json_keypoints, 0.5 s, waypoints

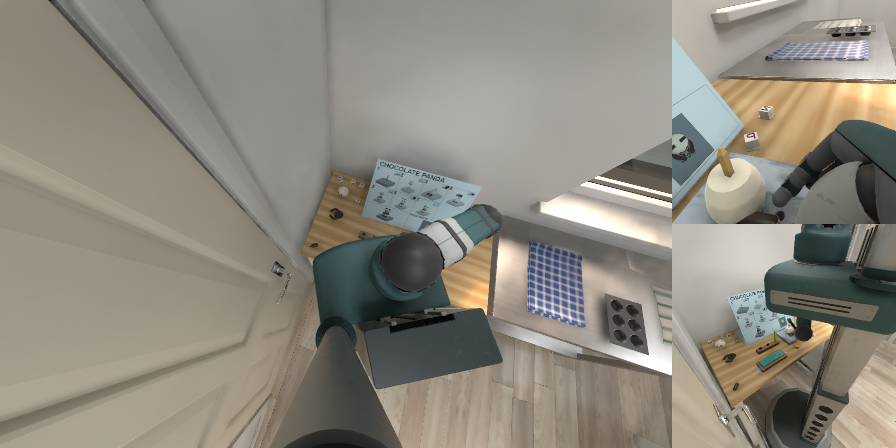R 166 -197 55, 66 -27 -69, -45 -89 -9, 9, tips 15 30 124, 15 65 126, 7 45 63. Base. Camera -5 163 1027, 36 -6 -93, -17 -98 0
{"arm": {"points": [86.5, -163.7, 138.3, 173.0, -183.5, 56.2, 159.6, -209.7, 53.7], "thumb": [15.0, 30.3, 124.4], "index": [14.9, 64.7, 125.7], "middle": [6.8, 44.8, 63.5]}, "base": [0.0, 0.0, 0.000]}

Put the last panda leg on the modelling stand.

{"arm": {"points": [73.0, -149.7, 154.5, 158.0, -174.6, 72.3, 143.4, -199.5, 69.8], "thumb": [15.1, 30.1, 124.4], "index": [15.5, 63.9, 125.2], "middle": [6.1, 43.5, 71.4]}}
